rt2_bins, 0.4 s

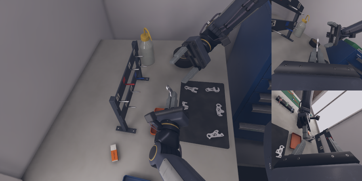R 438 -333 191, 63 76 -16, 47 -21 86, 80. L 461 -270 128, -11 -99 -6, -86 6 50, 4. Camera 472 96 631, 20 -60 -78, -98 -12 -15

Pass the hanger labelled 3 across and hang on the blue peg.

0 154 88 172 125 117 74 70 148 93 109 126 107 159 254
